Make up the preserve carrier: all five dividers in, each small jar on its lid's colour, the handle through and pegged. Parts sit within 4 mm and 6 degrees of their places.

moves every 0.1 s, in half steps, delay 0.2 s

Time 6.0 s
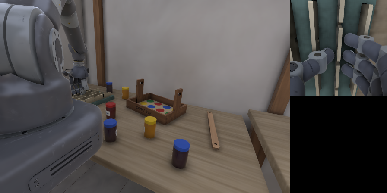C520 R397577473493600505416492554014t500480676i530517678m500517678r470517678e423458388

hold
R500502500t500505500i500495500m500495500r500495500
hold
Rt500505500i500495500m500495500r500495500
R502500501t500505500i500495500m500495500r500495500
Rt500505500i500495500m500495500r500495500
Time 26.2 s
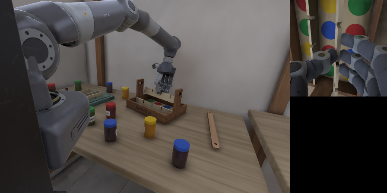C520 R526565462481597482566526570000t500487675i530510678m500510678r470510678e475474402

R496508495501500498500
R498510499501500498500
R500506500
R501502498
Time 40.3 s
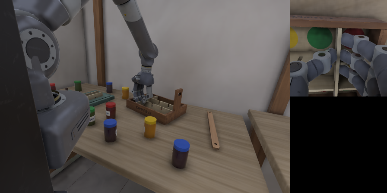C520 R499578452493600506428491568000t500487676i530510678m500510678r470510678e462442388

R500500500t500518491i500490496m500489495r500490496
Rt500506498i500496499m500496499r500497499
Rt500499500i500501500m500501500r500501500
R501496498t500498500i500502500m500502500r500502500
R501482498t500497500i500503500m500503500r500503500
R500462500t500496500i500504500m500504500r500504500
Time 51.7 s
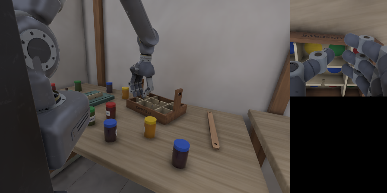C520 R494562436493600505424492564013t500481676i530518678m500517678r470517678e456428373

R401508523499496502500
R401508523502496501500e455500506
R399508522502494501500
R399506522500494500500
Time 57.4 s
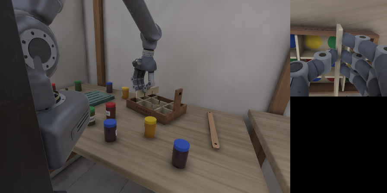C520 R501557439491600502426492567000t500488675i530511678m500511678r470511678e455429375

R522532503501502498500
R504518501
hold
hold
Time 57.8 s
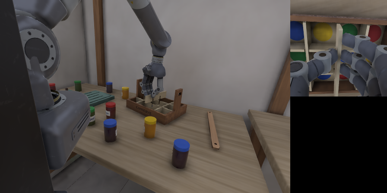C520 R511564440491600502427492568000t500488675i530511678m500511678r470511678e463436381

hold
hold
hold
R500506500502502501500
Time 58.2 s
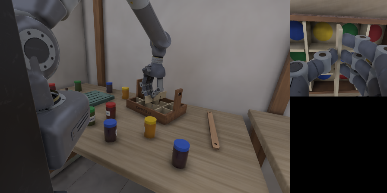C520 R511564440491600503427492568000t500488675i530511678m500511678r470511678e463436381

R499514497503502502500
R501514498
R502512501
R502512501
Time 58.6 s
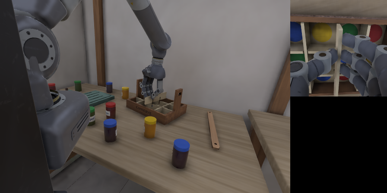C520 R511566440491599504428490569000t500488675i530511678m500511678r470511678e463436381

R500514500
R500520500504500498500t500523488m500486494
R498530499
R498536499502500497500
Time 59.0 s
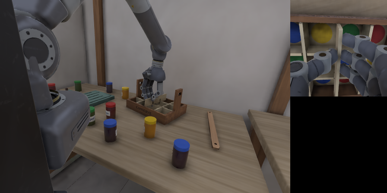C520 R511569440491599504428490569000t500488675i530511678m500511678r470511678e464438382

R498536499
R498528499
R500516500
R500508500
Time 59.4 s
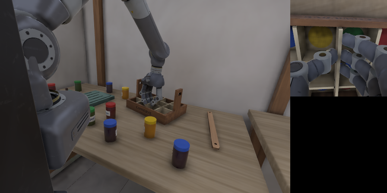C520 R511577440492600506428490569000t500488675i530511678m500511678r470511678e466440384

hold
hold
Rt500512495i500494498m500493498r500493498
R501500498t500499500i500499500m500499500r500499500
Rt500498500i500501500m500501500r500501500
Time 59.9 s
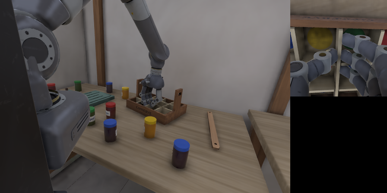C520 R511578440493600506428490569000t500488675i530511678m500511678r470511678e466441385

R500500500t500498500i500503500m500503500r500503500
R500490500t500497500i500504500m500504500r500504500
R500474500t500495500i500505500m500505500r500505500
R500456500499508502500i500503500r500503500
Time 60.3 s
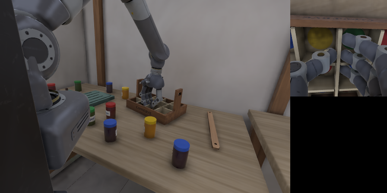C520 R511578440492600506428490569004t500485676i530513678m500513678r470513678e466441385

R500444500498516503500r500502500
R500440500495522504500
R500442500494526506500
R500454500494522506500
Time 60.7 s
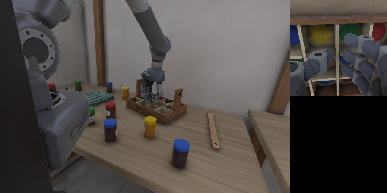C520 R511569440492599506432490573013t500481676i530517678m500517678r470517678e464437382

R502468501497516505500e490496501
R499484502498508503500
R500496500
hold
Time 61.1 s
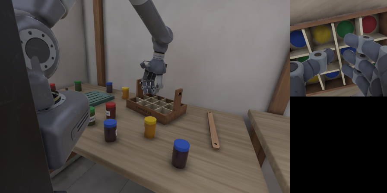C520 R511559440489599504446490583014t500480676i530517678m500518678r470517678e461434380

hold
Ri500501500r500501500
Rt500489504i500515504m500510503r500516504
Rt500470507i500548506m500534506r500549506
Rt500442504i500581495m500557503r500581494
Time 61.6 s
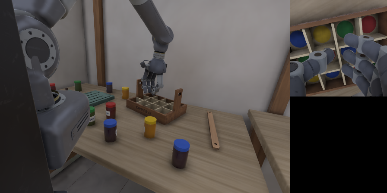C520 R511558440488599504446491584014t500480676i530517678m500518678r470517678e461434380

Rt500437497i500587478m500561497r500586478
Ri500555480m500543493r500554480
Ri500525486m500522494
Rt500488495i500515489r500514490
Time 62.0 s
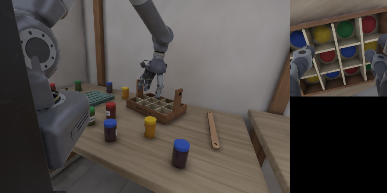C520 R511558440488599504446491584111t500434683i530591678m500569684r470591678e461434380

Rr500511491
R500498500t500501499m500496500
R499484502500502500500t500510499m500488500
R494466501499506502500t500511500i500502498m500488500
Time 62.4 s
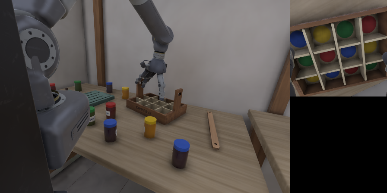C520 R511558440488599504446491584152t500410677i530620661m500590678r470619662e461434380

R476446503499510502500t500511499m500489499
R455438506498512503500t500508500m500489500
R428454510497514505500t500507500m500489500
R408478516497516505500t500506500m500488500
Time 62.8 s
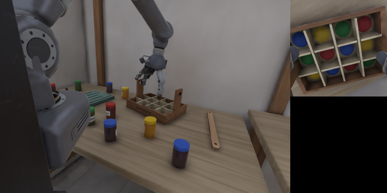C520 R509551441488599504450490586133t500420676i530623659m500577678r470620661e458431377

R398498516497516505500t500506500m500488500
R396508515497516505500t500507500m500488500
R396510515497516505500t500508499m500488500
R396510515498516503500t500509499m500488500
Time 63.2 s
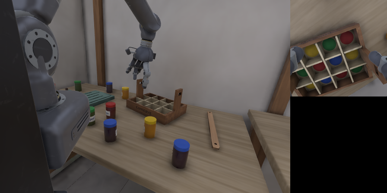C520 R490545444485599504461491592112t500428676i530622659m500563678r470620661e449426373

R395510517499516504500t500509500m500488500e455496496
R396510515498516506500t500509500m500495500
R398512516498516506500t500510500m500495500
R398512516499516504500t500510500m500496500
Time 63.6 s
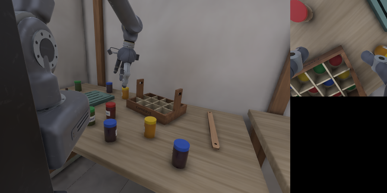C520 R467547447483598504473491596089t500436676i530622659m500549678r470620661e440425372

R396510515499516504500t500510500
R395510514498516506500t500511500
R396512515498516506500t500505500i500501499m500490499r500504497
R396512515499516504500i500502498m500499500r500505496
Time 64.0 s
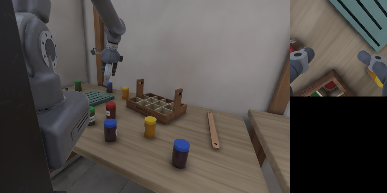C520 R444550451480598505486492599073t500447676i530622659m500543678r470620661e431425371

R396510515501516506500t500504499m500495499r500504496
R396508515501516506500t500503500i500504496m500504500
R396510515501516506500r500502498e456510502
R396510515501514506500r500505496e453512502
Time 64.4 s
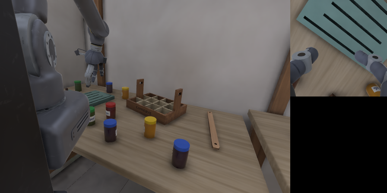C520 R420552454477597507499492600063t500452676i530621660m500539678r470623658e423426372

R396510515501516506500i500505496e456514502
R398510516501516506500r500503497e458516501
R397512514501516506500i500503497e456518502
R396510515501516506500e454518501
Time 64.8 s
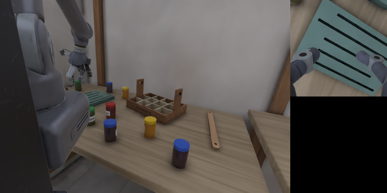C520 R397555458475596510512493599063t500455676i530622659m500542678r470624657e413429372

R396510515501516506500e452520500
R396510515503516507500e451524498
R396510515503516507500
R397510514501516506500
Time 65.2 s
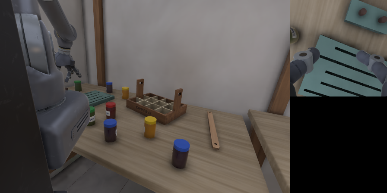C520 R374557462473595513525493597063t500455676i530625657m500542678r470625656e402433373

R396510515504516505500
R396512515504516505500
R402514514503516507500
R412518514504514505500
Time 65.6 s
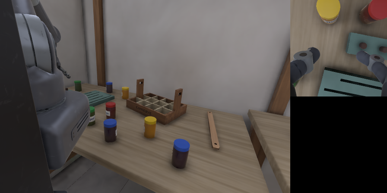C520 R351560465471594518537493593063t500455676i530625657m500542678r470625656e390440372

R436522510502510504500
R461522505502508504500
R486512503
hold
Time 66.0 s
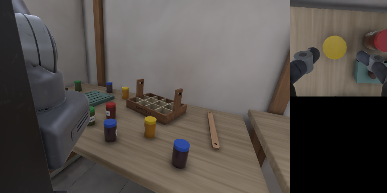C520 R332564468470593522547494588063t500455676i530625657m500542678r470625656e380449372

hold
hold
R499520497t500504500m500496500
R499536494498498499500t500505500
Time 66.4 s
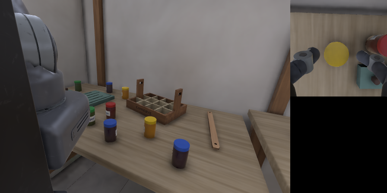C520 R330565468470592524548493587063t500455676i530625657m500542678r470625656e379450372

R501534496t500505500m500495500
R501520498t500505500m500496500
Rt500505500m500495500
R500502500t500505500
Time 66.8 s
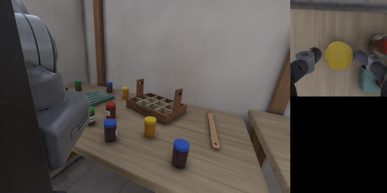C520 R329570468470593523548494588058t500458676i530625657m500539678r470625656e378452374

Rt500505500m500496500
Rt500505500m500501500
Rt500502500
Rt500509498i500497503m500486497r500497503
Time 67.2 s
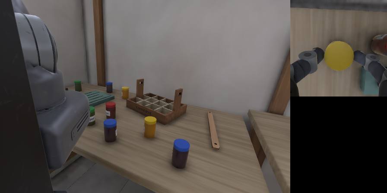C520 R330572468470593523548494588048t500463676i530625657m500534678r470625656e378453375

Rt500517495i500493506m500471491r500493506
R502498501t500525491i500493506m500462486
R503482499t500525491i500492506r500493506
R503460499t500526491i500492506m500463486r500492506
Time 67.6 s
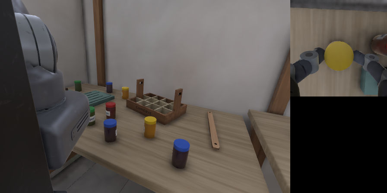C520 R330572468470593523548494588043t500466676i530621660m500532677r470621660e378453375

R503432499i500492506r500492506
R507410500i500492505r500492506e508462469
R514398500i500492505r500492505
R524394499i500492505r500493504
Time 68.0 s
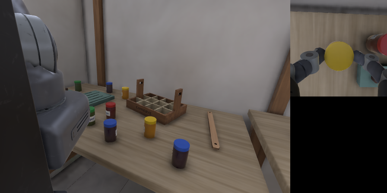C520 R330564468470593523548494588042t500466676i530613666m500532677r470613666e380449372

R535398502i500492505r500497502
R545402501i500492505r500495503
R558410500
R572418500i500497501r500497501
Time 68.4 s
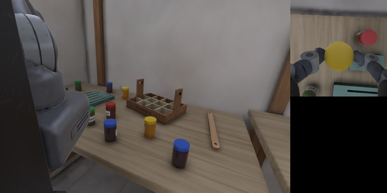C520 R335542467470593523548494588042t500467676i530604672m500532677r470605671e385439365

R585432501500502500500r500499500
R591444500r500498501
R598458500i500497501r500496502
R603468501e543476490
